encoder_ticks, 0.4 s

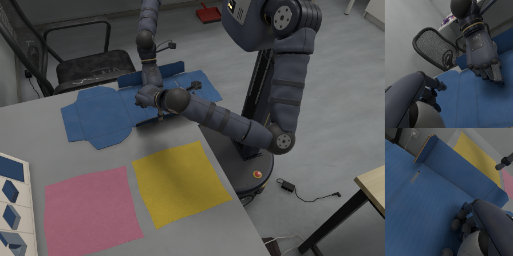R joints 50 39 -83 105 71 -46 -27, 400 -34 797, 0 1 -100, 6 100 1, 18, tips 16 24 105, 17 69 106, 7 44 73, -9 40 65, -21 39 59. L joints 18 39 -26 112 74 -62 -34, 467 112 901, 10 -26 -96, -38 88 -28, 71, tips 15 12 123, 15 -104 124, 6 -44 74, -10 -40 66, -22 -39 60. Torso joints 723. Base. Camera 621 798 1633, -27 -58 -77, -93 36 6
2618,2487,1103,3246,2858,1524,1745,18,16,24,105,17,69,106,7,44,73,-9,40,65,-21,39,59,2256,2488,1750,3323,2884,1346,1656,71,15,12,123,15,-104,124,6,-44,74,-10,-40,66,-22,-39,60,723,0,0,2048

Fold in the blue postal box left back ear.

2615,2487,1101,3240,2859,1527,1738,20,16,22,106,17,72,107,7,44,72,-10,40,65,-21,39,59,2278,2415,1736,3240,2775,1417,1717,71,14,11,123,15,-106,124,6,-44,74,-10,-40,67,-21,-39,59,723,0,0,2048
